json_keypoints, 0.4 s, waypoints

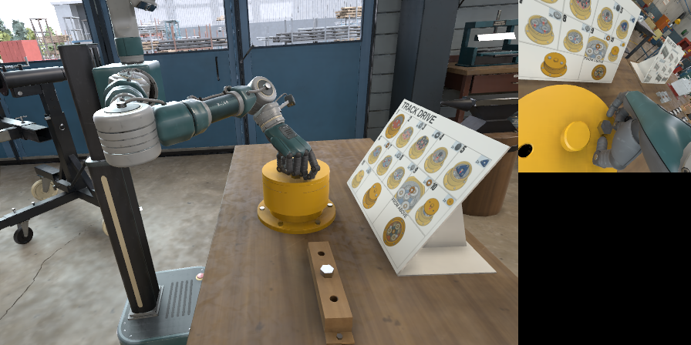R 469 -379 128, 0 0 -100, 62 -79 0, 22, tips 15 22 106, 17 75 107, 7 44 71, -10 40 62, -21 40 56. Base. Camera 305 -1056 453, 10 91 -40, 99 -13 -6
{"arm": {"points": [469.8, -378.3, 248.0, 456.2, -361.9, 128.0, 482.3, -395.2, 128.0], "thumb": [15.1, 21.9, 106.4], "index": [16.9, 74.6, 107.3], "middle": [6.7, 43.7, 70.5], "ring": [-9.8, 40.4, 62.0], "little": [-21.5, 39.6, 56.4]}, "base": [0.0, 0.0, 0.000]}

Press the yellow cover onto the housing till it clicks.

{"arm": {"points": [470.0, -377.5, 264.3, 453.6, -358.3, 144.4, 484.4, -397.0, 144.1], "thumb": [15.6, 15.9, 107.3], "index": [15.9, 77.4, 107.8], "middle": [5.7, 43.7, 74.1], "ring": [-9.8, 40.5, 65.0], "little": [-21.7, 40.1, 57.8]}, "base": [0.0, 0.2, 0.000]}
